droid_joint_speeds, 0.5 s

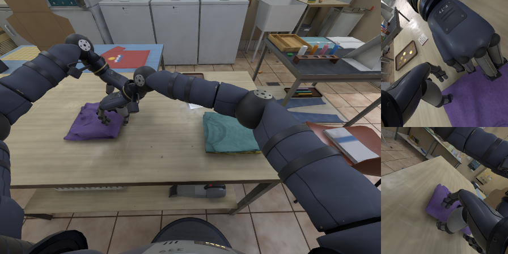R joints 84 -12 -86 62 107 -45 -32, 464 300 913, -3 25 -97, -10 96 25, 41, tips 15 19 124, 24 75 126, 6 75 125, -10 40 66, -22 39 59. L joints 83 51 -73 73 103 -88 -61, 576 319 909, -3 23 -97, -10 97 23, 41, tips 15 -19 124, 24 -75 125, 6 -75 125, -10 -40 66, -22 -40 59. Torso joints 598. Base. Head 3 50. Camera 127 5 1305, 64 3 -77, 5 -100 0

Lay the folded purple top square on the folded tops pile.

[-0.08, -0.03, -0.05, -0.04, -0.05, 0.04, -0.03, 0.57, 0.000, 0.000, 0.000, 0.000, 0.000, 0.000, 0.000, 0.000, 0.000, 0.000, 0.000, 0.000, 0.000, 0.000, 0.000, -0.05, 0.02, -0.06, 0.00, 0.03, 0.11, -0.07, 0.57, 0.000, 0.000, 0.000, 0.000, 0.000, 0.000, 0.000, 0.000, 0.000, 0.000, 0.000, 0.000, 0.000, 0.000, 0.000, 0.000, 0.000, 0.000, 0.000, 0.00, 0.00]
